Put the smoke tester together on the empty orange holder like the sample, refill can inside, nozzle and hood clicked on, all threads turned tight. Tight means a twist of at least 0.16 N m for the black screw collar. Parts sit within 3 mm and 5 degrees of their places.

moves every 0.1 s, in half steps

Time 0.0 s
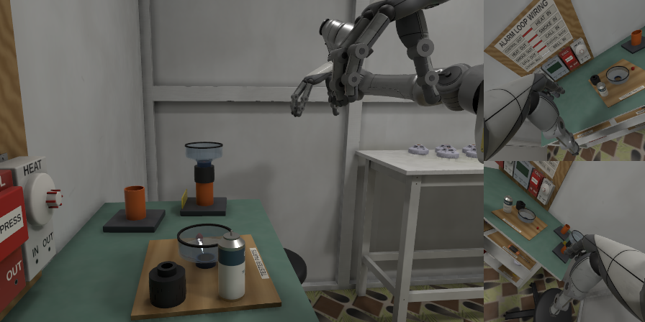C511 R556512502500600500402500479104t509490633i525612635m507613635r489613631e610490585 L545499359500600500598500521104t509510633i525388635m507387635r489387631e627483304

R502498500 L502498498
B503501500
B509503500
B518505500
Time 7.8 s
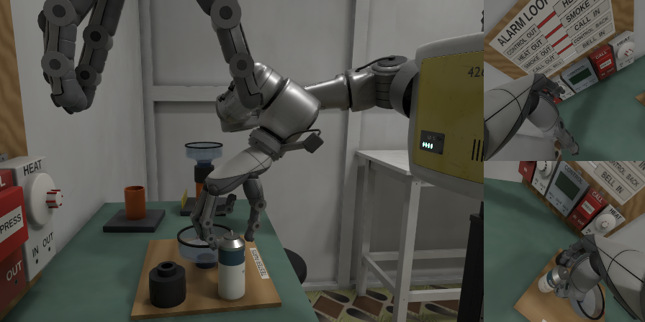C511 R497557384500600500404500471046t514520634i526582635m506582635r489544571e500511476 L487499316500600500598500521104t509510633i525388635m507387635r489387631e574483267

R502514502t500503500i500499500m500499500r500500499e506520503
Rt500511498i499497499m500497498r500500497e501508504
Rt501518496i499494499m500494498r500500497
Rt501517496i499493498m500493498r500500497
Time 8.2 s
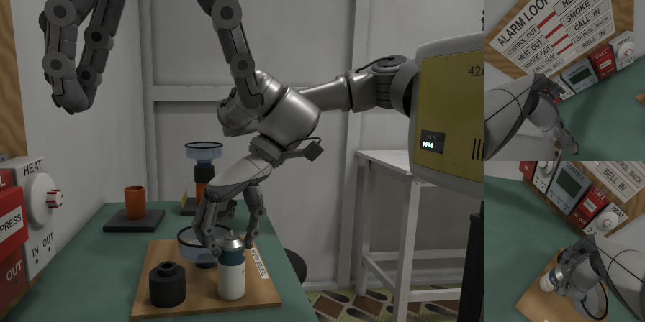C511 R497560384500600500404500471039t514524634i525579635m506579635r489544569e501514477 L487499316500600500598500521104t509510633i525388635m507387635r489387631e574483267

Rt501519496i499490498m500490498r500500497
Rt501518496i499489498r500500497
R502496502t501518496r500500497
R502486502t501519496r500501497
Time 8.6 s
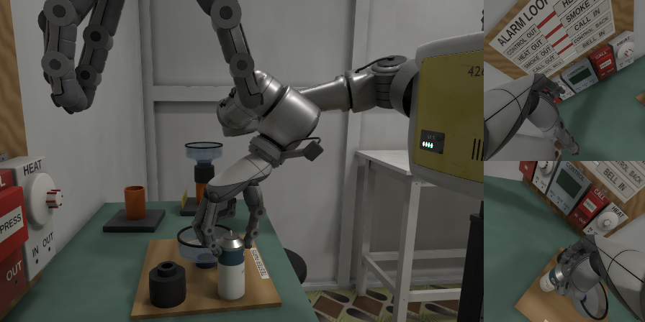C511 R497560384500600500404500471038t514524634i526578635m506578635r489544565e501513477 L487499316500600500598500521104t509510633i525388635m507387635r489387631e574483267

R501470504500502500500t500513498i499494499m500493498r500501497
R496444512500510500500t500513498r500501497
R486422522500520500500t500513497r500501498e490438500
R473414538500528500500t501515497i499493499e489416516
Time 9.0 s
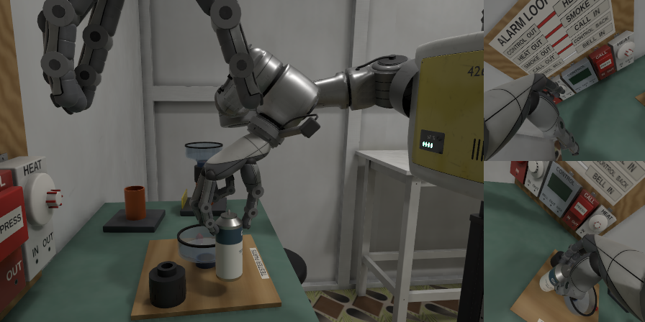C511 R495549386500600500402500478038t514523634i526578635m506578635r489545561e499505477 L487499316500600500598500521104t509510633i525388635m507387635r489387631e574482267

R460418556500532500500t501518496i499491499m500492498r500502499e497404532
R449430573500536500500t501519495i499490498m500490497e505404545
R444440578500538500500t501519495e510416548
R444452582502538500500t501519495e516424551
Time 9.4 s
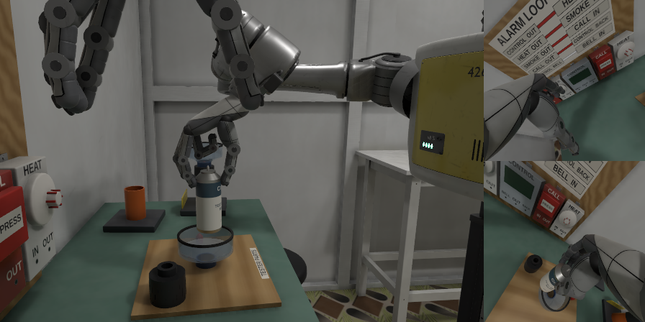C511 R485534400500600499400500504038t514524634i526577635m506578635r489547560e500486486 L487499316500600500598500521104t509510633i525388635m507387635r489387631e574483267

R442460580502538500500t501519495e516440547
R442470580500538500500t501519495e515470541
R442474580500538500500t501519496e516466535
R444478580502538500500t501519496e517466533
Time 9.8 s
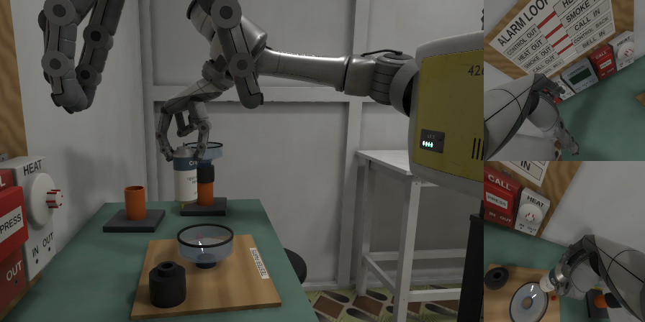C511 R473528415500600499404500529038t514524634i526577635m506578635r489547560e504475496 L487499316500600500598500521104t509510633i525388635m507387635r489387631e574482267

R444478580502540500500t501519496
R444484578502538500500t501519495m500491497e513482522
R444490580502538502500t501519495e513474518
R442490582500538502500t501519495
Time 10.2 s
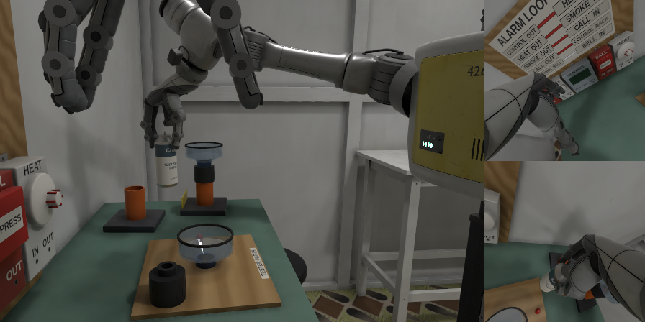C511 R461525432501600500417501555038t514524634i526577635m507578635r489547560e507470502 L487499316500600500598500521104t509510633i525388635m507387635r489387631e574483267

R440492583500538500500t501519496
R439498585502538500500t501519496
R439504587502538502500t501519496
R437510587502536502500t501519495
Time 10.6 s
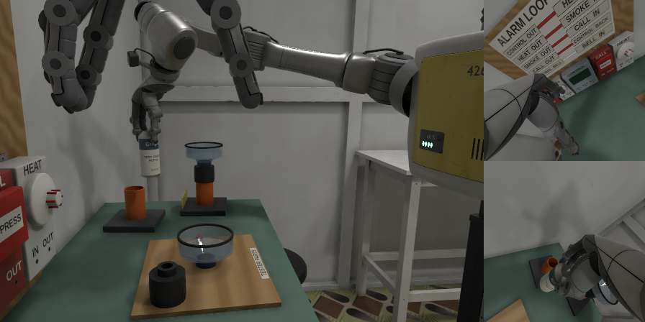C511 R447524451501600500436501577038t514524634i526577635m507578635r489547560e509470505 L487499316500600500598500521104t509510633i525388635m507387635r489387631e574482267

R437516587502534502500t501519495
R444526578500530502500t501519495
R457536562500524502500t501519496
R476538537502516502500t501519496
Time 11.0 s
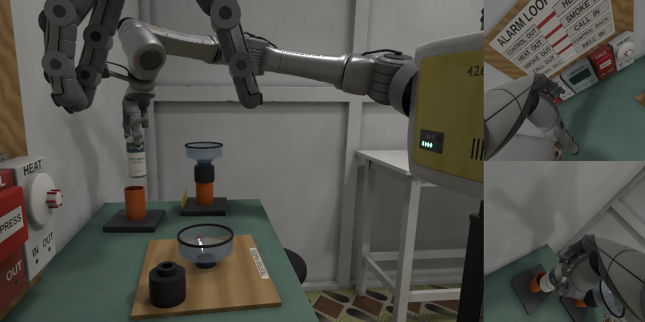C511 R433530470501600499459501591038t514524634i526577635m507578635r489547560e508474505 L487499317500600500598500521104t509510633i525388635m507387635r489387631e574482267

R492530513t501519496
R500514500502502502500t501519496
R505504497t501519495
Rt501519495
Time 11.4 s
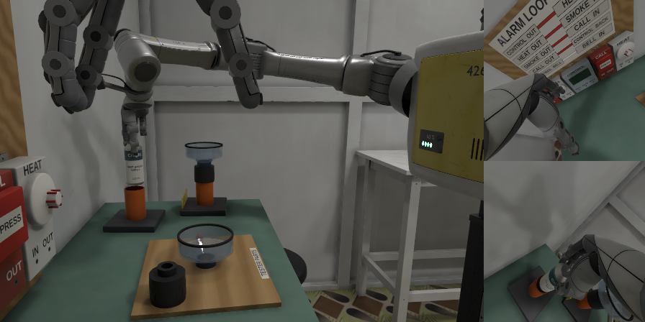C511 R431535471500600500462500593038t514524634i526577635m507578635r489547560e507476505 L487499316500600500598500521104t509510633i525388635m507387635r489387631e574482267

Rt501519496
Rt501519496
Rt501519496
Rt501520496
R502496498t501520496
Rt501519495
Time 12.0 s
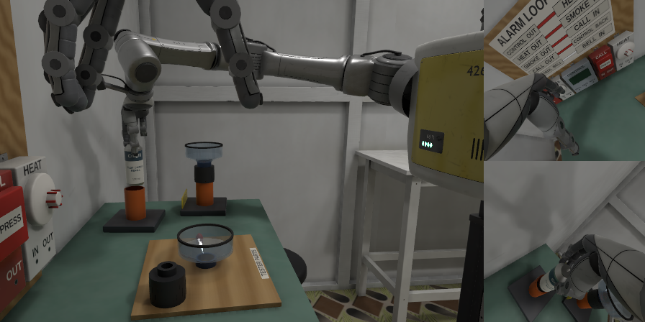C511 R431535471500600500462500593038t514524634i526577635m507578635r489547560e507476505 L487499316500600500598500521104t509510633i525388635m507387635r489387631e574482267

Rt501519495
Rt501519495
Rt501519496
R502500500t501519496
R502502500t501519496
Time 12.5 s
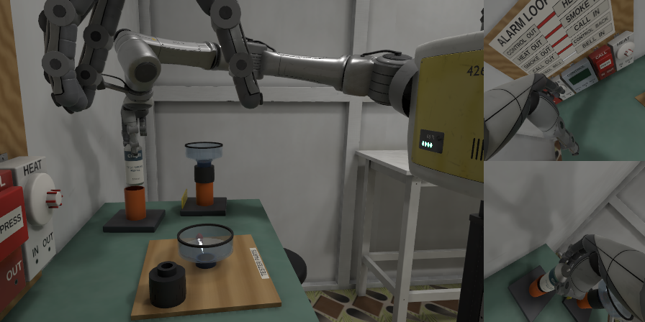C511 R431535471500600500462500593038t514524634i526577635m507578635r489547560e507476504 L487499316500600500598500521104t509510633i525388635m507387635r489387631e574482267

R500506502t501520495
R500506502t501520495
R502506502t501520495
R502506500t501519495
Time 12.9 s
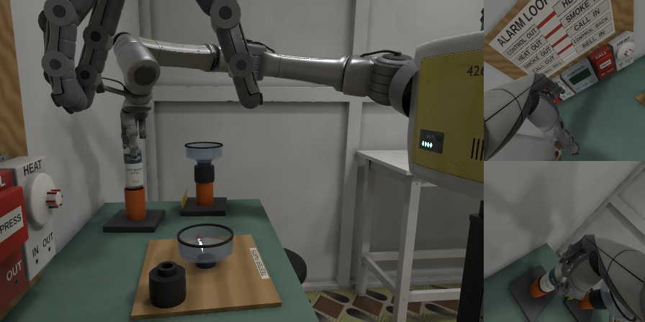C511 R431536471500600500462500593038t514524634i526577635m507578635r489547560e507477504 L487499316500600500598500521104t509510633i525388635m507387635r489387631e574482267

R502506500t501519495
R502504500t501519496i498491498
R504504501t501519496
R504506501t501519496
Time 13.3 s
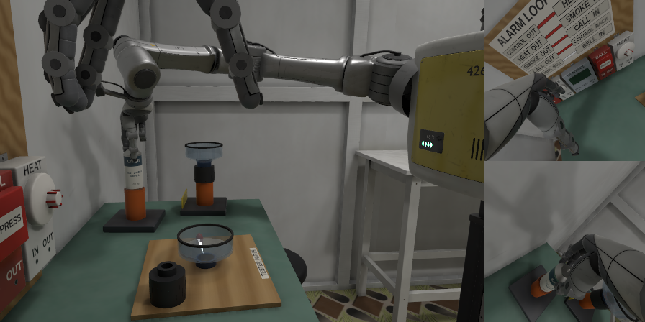C511 R431538471500600500462500593038t514524634i526577635m507578635r489547560e507478504 L487499316500600500598500521104t509510633i525388635m507387635r489387631e574482267

R502504500t501520495
R502502500t501520495
Rt501520495
Rt501520495
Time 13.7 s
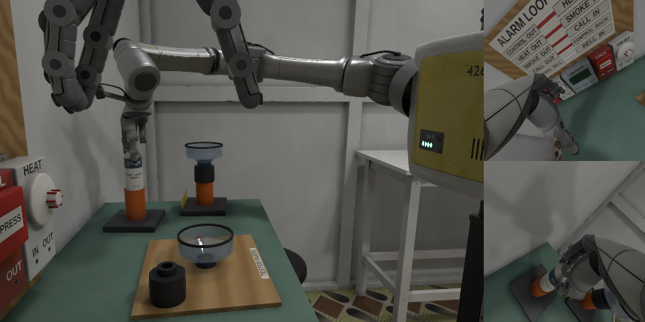C511 R431539471500600500462500593038t514524634i526577635m507578635r489547560e507479504 L487499316500600500598500521104t509510633i525388635m507387635r489387631e574482267

Rt501519495
R502502500t501519495m500491498
R502512500t501519496
R504528501t501519496
R504544501t500519495
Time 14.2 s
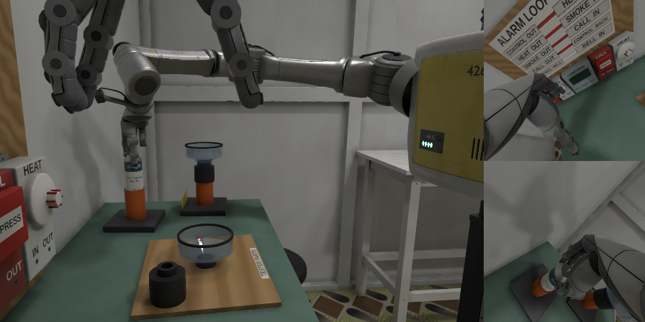C511 R431543471500600500462500593038t514524634i526577635m507578635r489547560e506480504 L487499316500600500598500521104t509510633i525388635m507387635r489387631e574482267

R502554500t500519495
R502558500t500519495
R504548501t500519495
R504532501t500519495
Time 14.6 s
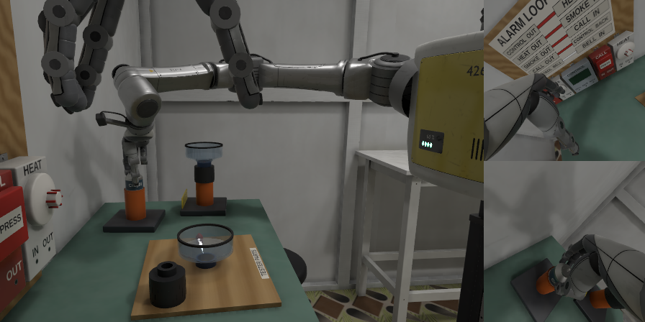C511 R431554471500600500462500593038t514524634i526577635m507578635r489547560e506486503 L487499316500600500598500521104t509510633i525388635m507387635r489387631e574482267

R502518500t500510498i499495499m500495499
R502506500500498500500t500500501i500499500m500499500
Rt500499500i500501500m500501500
hold
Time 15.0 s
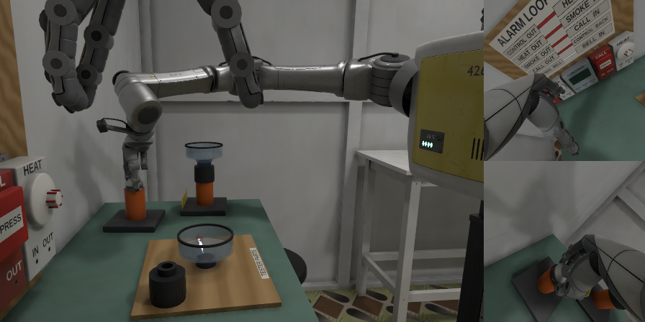C511 R431558471500600500461500592041t514521634i526579636m506579635r489547560e505488503 L487499316500600500598500521104t509510633i525388635m507387635r489387631e574482267

Rt500500499i500501500m500501500
Ri500501500m500502500
Rt499496500i500505500m500506500
Rt499494500i500506500m500508500r500498505
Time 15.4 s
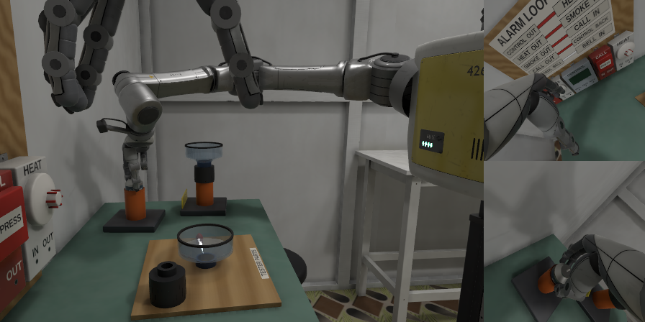C511 R431558471500600500461500592047t513519634i526582636m506583635r489547560e505488503 L487499316500600500598500521104t509510633i525388635m507387635r489387631e574482267

Ri500505500m500505500
R502494500t500498500m500501500r500499506
R502484500r500499506
R504466499500498500500
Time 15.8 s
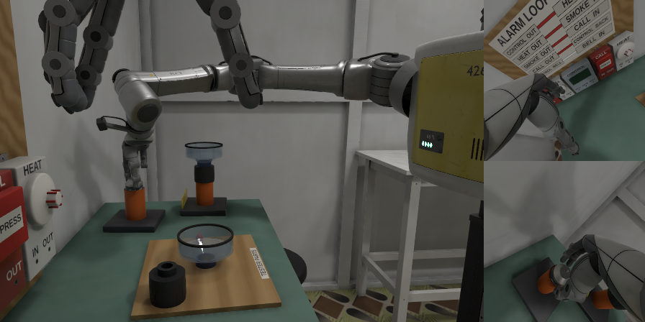C511 R431556471500600500461500592054t513516634i526585636m506586635r489544569e506487503 L487499316500600500598500521104t509510633i525388635m507387635r489387631e574482267

R513442494500490500500r500499503
R525426484500480500500t500502500i500498500m500498500r500499502
R550436466500472500500t501506500i500494500m500494500
R571456451500466500500t501509501i500491500m500491500
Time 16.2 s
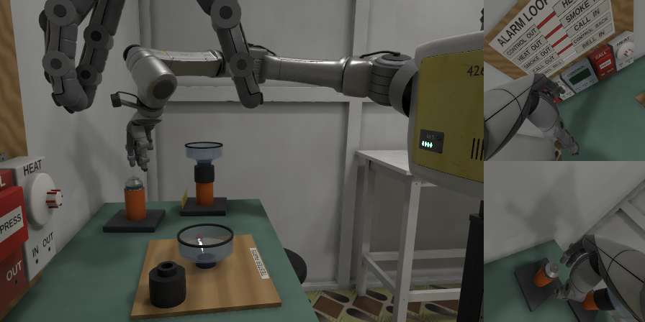C511 R438543466499600500446499584046t514520634i526581636m506582635r489543571e509479508 L487499316500600500598500521104t509510633i525388635m507387635r489387631e574482267

R578482444500464500500t502510501m500490500
R578500444498462498500t501503500i500494500m500495500
R576514446498462498500t501503500i500495500m500496500
R574522447500462498500t500503499i500498499
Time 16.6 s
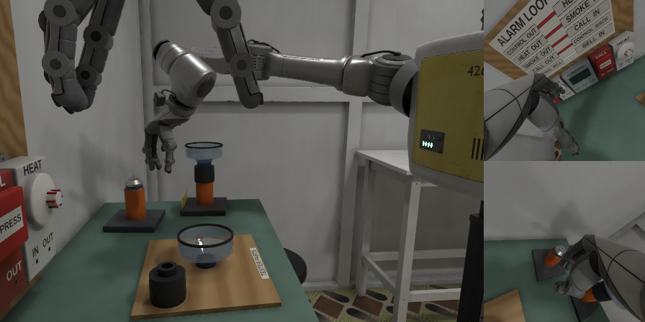C511 R455543453499600500425499566031t515526634i526573636m506574635r489543571e512477514 L487499316500600500598500521104t509510633i525388635m507387635r489387631e574482267

R574528447500462498500t501511498i499496499m500495499r500500498
R572534447498462498500t500502500i500499500m500499500r500501500
R571544449498462498500t500504499i500497500m500497499r500500499
R571554451498462498500t499496501i500501501m500502501r500500501
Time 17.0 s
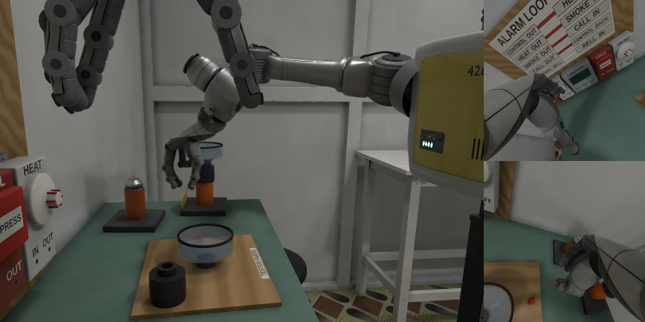C511 R470552442499600500409499541022t516532633i526571635m506570635r489544571e512479514 L487499316500600500598500521104t509510633i525388635m507387635r489387631e574482267

R560562457500468498500m500502500
R544564469500474498500i500502500
R525552484498484500500
R511532496498494500500
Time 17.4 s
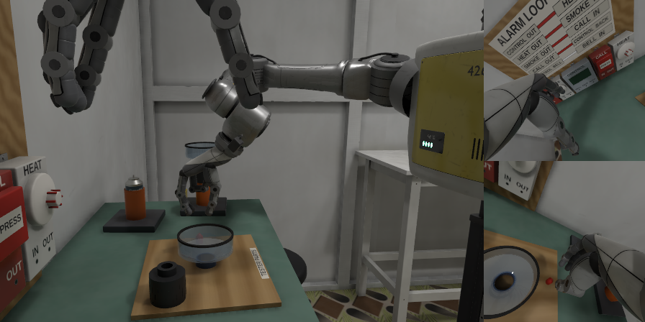C511 R478564436500600500403500526028t515529634i525573635m506573635r489543571e510486512 L487499316500600500598500521104t509510633i525388635m507387635r489387631e574482267

R504514501
hold
hold
hold
R502506502
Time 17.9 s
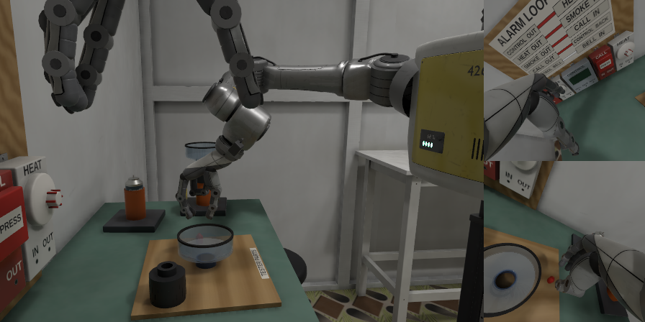C511 R478565436500600500403500526028t515529634i525573635m506573635r489543571e510487512 L487499316500600500598500521104t509510633i525388635m507387635r489387631e574482267

R502516502
R502528502
R502538502t500502500i500499500m500499500
R502544502t501505500i500496500m500496500
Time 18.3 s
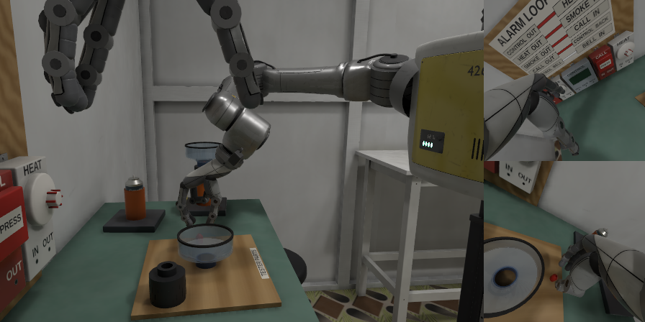C511 R478571436500600500403500526027t515529634i525573635m506573635r489543571e509491512 L487499316500600500598500521104t509510633i525388635m507387635r489387631e574482267

R502542502t501505500
R502532500t501505500i500496500m500496500
R502520500t501504500i500496500m500496500
R502508500t501504500i500496500m500496500
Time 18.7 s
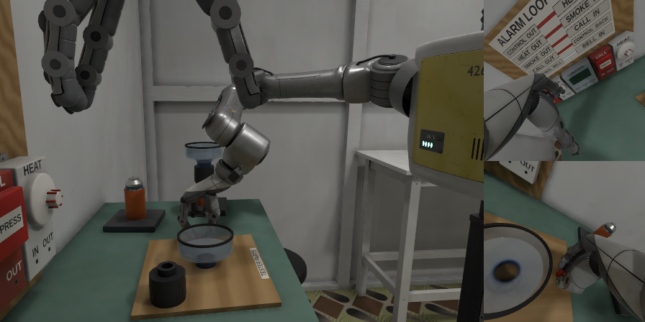C511 R478579436500600500403500526016t516536634i525567635m506568635r489543571e509495511 L487499316500600500598500521104t509510633i525388635m507387635r489387631e574482267

Rt501504500i500495500m500496500
Rt501504500i500495500m500496500
Rt500499500i500500499m500496500
Ri500501500m500495500
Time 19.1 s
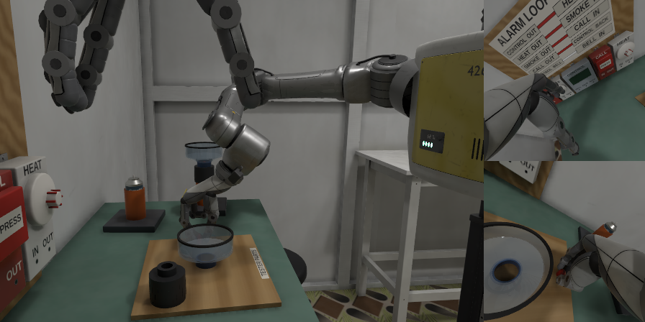C511 R478579436500600500403500526010t516537635i526564636m506563635r489543571e509495511 L487499316500600500598500521104t509510633i525388635m507387635r489387631e574482267

Rt501505498i499497499m500499499
Rt502514496i499493499m500497498r500500497
R502486500t501513496m500498498
R500470502t501513497i499493498m500496498r500500497
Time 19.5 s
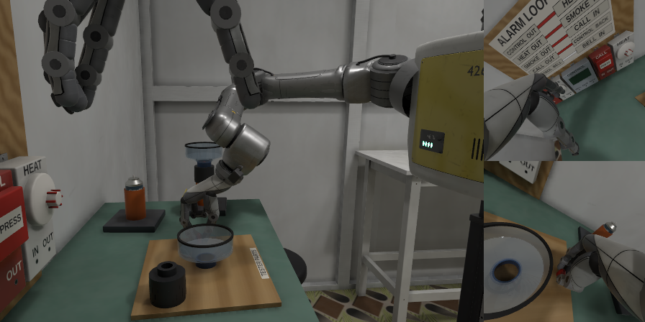C511 R478578436500600500403500526008t517539634i526564636m507562635r489544569e509495511 L487499316500600500598500521104t509510633i525388635m507387635r489387631e574483267

R488448510500510500500t501513496i498491497m500494497r500500497
R476432522500522500500t501514495r500500497
R460424534500530500500t501515494i498490496r500500497
R446426542500536500500t501517494i498489496m499493497r500501497
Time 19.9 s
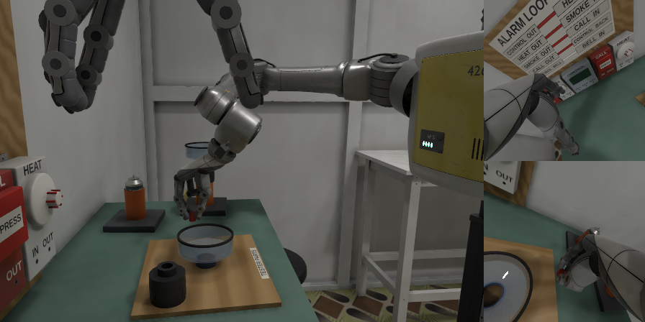C511 R472565441500600500408500539007t517540634i526564636m507562635r489544565e510487513 L487499316500600500598500521104t509510633i525388635m507387635r489387631e574482267

R442432545500538500500t502519493i498488495m499492496r500501497
R442440545500536500500t502520493r500501497
R440446545502536500500t502520493i497488496
R440450547502538500500t502519493i497487496m500493497r500501498
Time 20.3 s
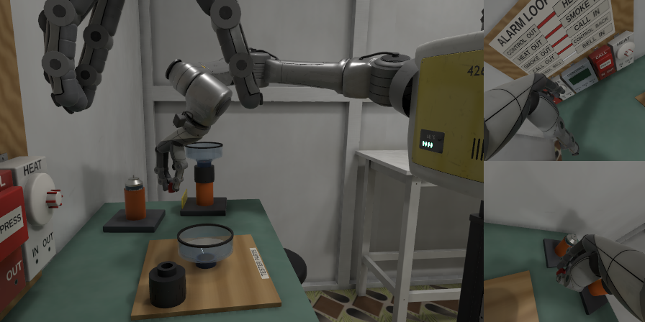C511 R460553449500600499420501560005t517541634i526564635m506560634r489545562e511481513 L487499316500600500598500521104t509510633i525388635m507387635r489387631e574482267

R439452549502538500500t501518493i497486495m500495498
R437454550502538502500t501515494i498487495m501496498r500502499
R430458553500536502500t501517494i497486495m500495498
R428468555500536502500t501519493i497486495
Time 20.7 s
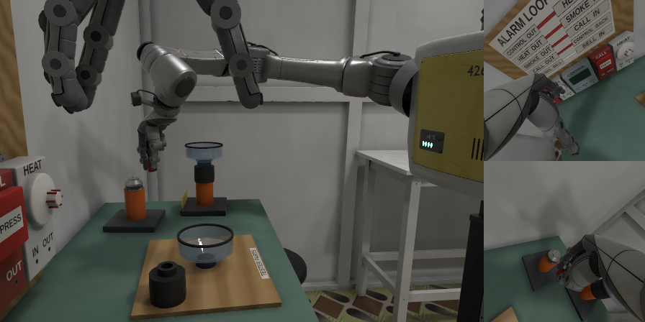C511 R446543460500600500441501581005t517541634i527564636m506560634r489546560e510479510 L487499316500600500598500521104t509510633i525388635m507387635r489387631e574482267

R432488554502532500500t501519493
R442508545502526502500t501519493
R465522527502516502500t501518493
R490526511502508502500t501518493
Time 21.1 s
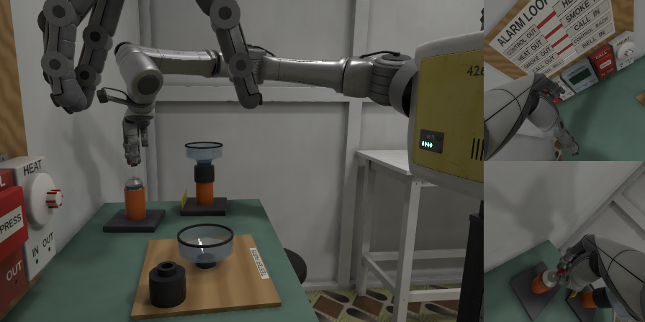C511 R432543471501600499461501592005t517541634i527564636m506560634r489547560e507481505 L487499316500600500598500521104t509510633i525388635m507387635r489387631e574482267

R502516502t501518493
Rt501518493i496485494
Rt501518493
Rt501518493
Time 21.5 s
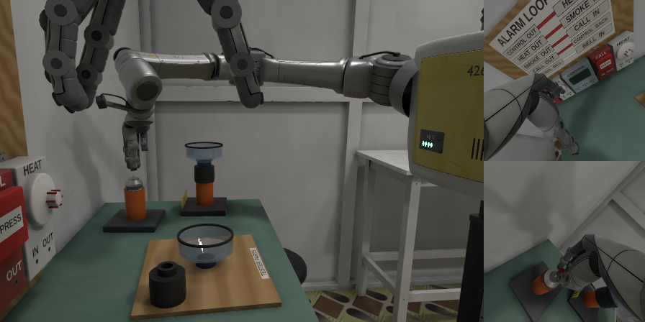C511 R432545471500600500462500593005t517541634i526564636m506560634r489547560e506482505 L487499316500600500598500521104t509510633i525388635m507387635r489387631e574482267

Rt501518493
R502502500t501518493
R504506501t501518493
R504508499t501518493
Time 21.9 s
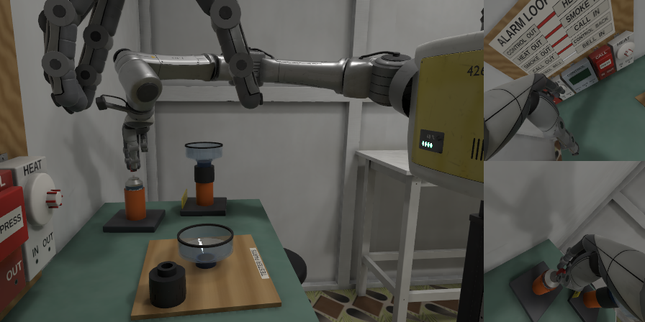C511 R432546471500600500462500593005t517541634i526564636m506560634r489547560e506482505 L487499316500600500598500521104t509510633i525388635m507387635r489387631e574482267

R502508498t501518493
R502508500t501518493m501496498
R502508500t500518493
R502508500t500518493
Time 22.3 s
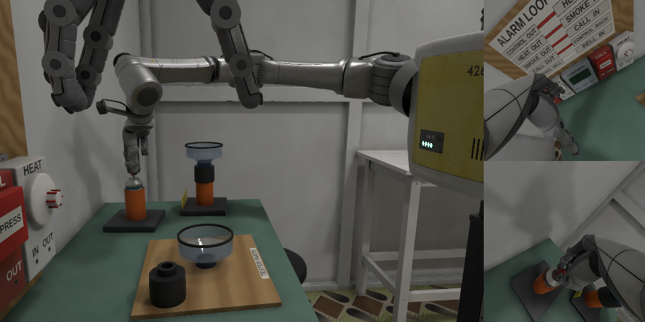C511 R432548471500600500462500593005t517541634i526564636m507560634r489547560e506483504 L487499316500600500598500521104t509510633i525388635m507387635r489387631e574482267

R502508500t500512496i497488496m500499500
R504510501t500514495i497486495m500498500
R504512501t500516494m500497499
R502516500t500518493i497484494m500495498
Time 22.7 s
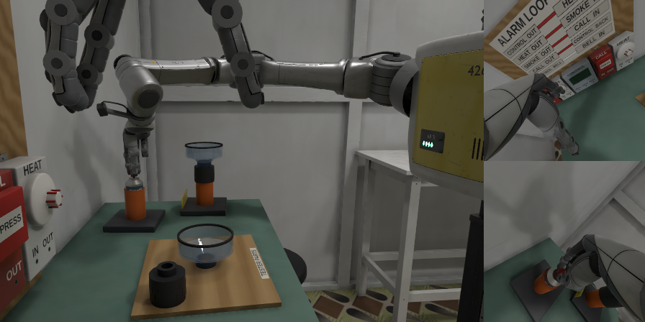C511 R432549471500600500462500593005t517541634i526564636m507561634r489547560e506484504 L487499316500600500598500521104t509510633i525388635m507387635r489387631e574482267

R502518500t500518493
R502520500t500518493
R502518500t500518493m500496499
R504520501t500518493
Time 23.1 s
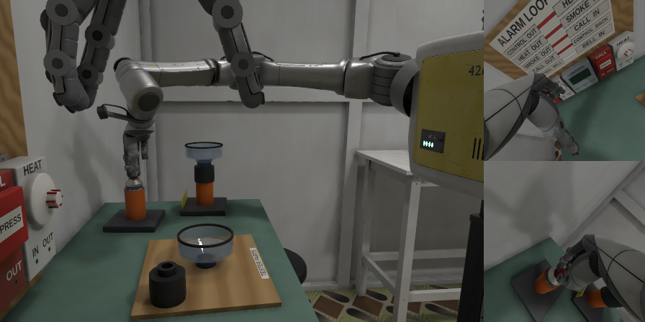C511 R432550471499600500462500593005t517541634i527563636m507560634r489547560e506485504 L487499316500600500598500521104t509510633i525388635m507387635r489387631e574482267

R502498500t500518493
R500498502t502519493i497489496m500493497
Rt502519493
Rt502519492
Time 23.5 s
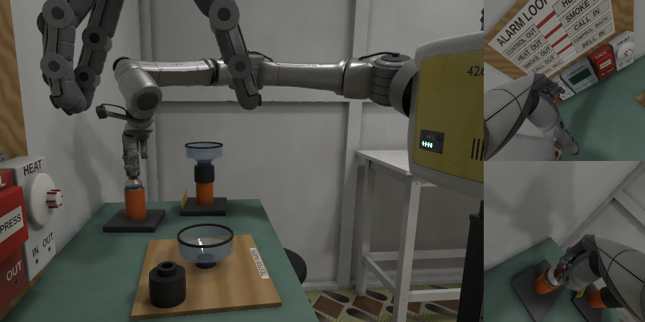C511 R431550471500600500462500593005t517541634i527564636m507560634r489547560e506484504 L487499316500600500598500521104t509510633i525388635m507387635r489387631e574483267

Rt502520493
Rt502519493i496488496
R504500501t502519493
R504496501t502519492
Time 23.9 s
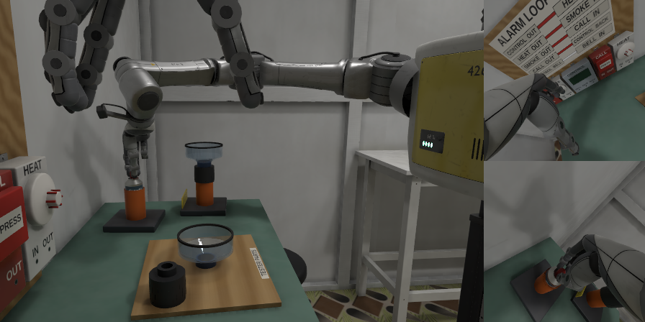C511 R432550471500600500462500593005t517541634i526564636m507560634r489547560e506484504 L487499316500600500598500521104t509510633i525388635m507387635r489387631e574482267

R502492500t502519492
R502488500t501516494i498489496m499495497
R504488501t501513496i498490497m499496498
Rt501513496m500496498
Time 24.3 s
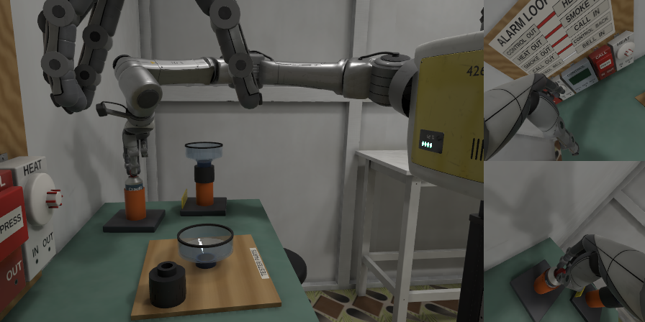C511 R432549471500600500462500593005t517541634i527565636m506560634r489547560e506483504 L487499316500600500598500521104t509510633i525388635m507387635r489387631e574482267

Rt501513495
Rt501513495
Rt501513495
R502500500t501513496
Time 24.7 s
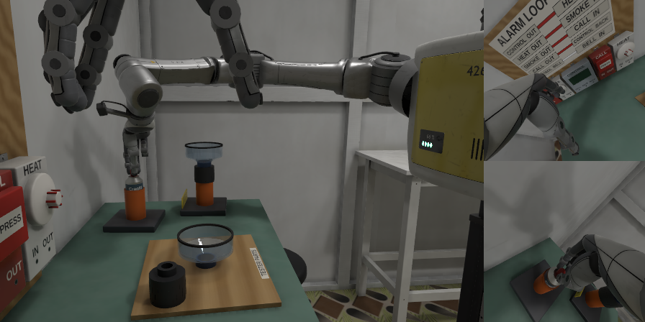C511 R432549471500600500462500593005t517541634i527565636m506560634r489547560e506483504 L487499316500600500598500521104t509510633i525388635m507387635r489387631e574482267

R502506500t501513496
R502508500t500507498i499495498m500498499
R502504500500498500500t500500499i500501500m500499500
R504498501t500499500m500501500
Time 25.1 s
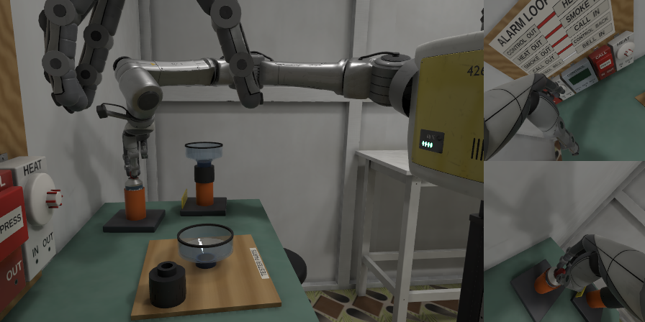C511 R431550471500600500462500592007t517540634i527565636m506561634r489547560e506484504 L487499316500600500598500521104t509510633i525388635m507387635r489387631e574482267

Rm500501500
R502492500t500499500i500501500m500502500
R502480500m500502500
R505462495500498500500t499495500i499505500m500506500
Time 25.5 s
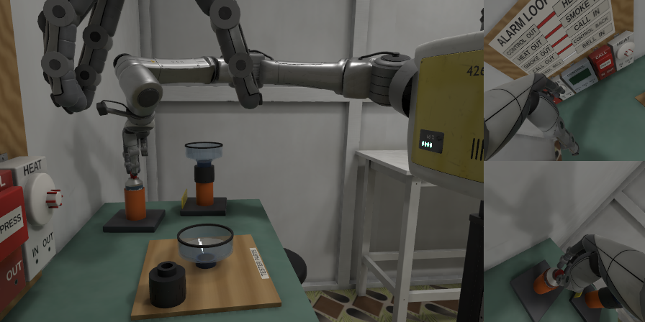C511 R432547471500600500461500592011t516538634i527567636m506563634r489547560e506483505 L487499316500600500598500521104t509510633i525388635m507387635r489387631e574482267

R508442487500492500500t499492500i499506499m500509500r500498505
R518440466500486500500t499497500i499500499m500503500
R531452436500480500500t499496500i499501500m500503501r500499506
R540470415500476500500t499495500i500504500m500505501r500499506
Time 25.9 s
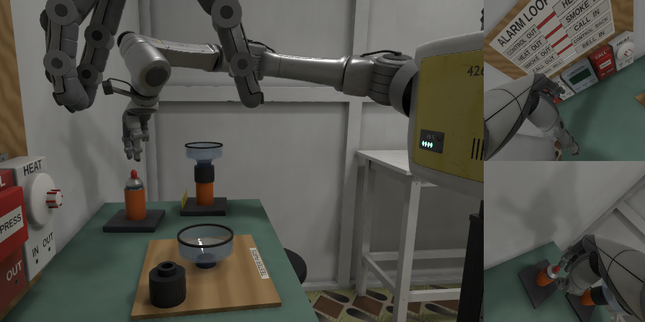C511 R436536460500600500450500587022t515532634i526571636m506570635r489545566e507477504 L487499317500600500598500521104t509510633i525388635m507387635r489387631e574482267

R542486408500474500500t499491500i500508500m500509501
R544502408500472500500t498489500i500510500m500511500r500499503
R544510408500470500500t498489500i500510500m500511500r500499502
R544514408498470498500t498489500i500510500m500511500
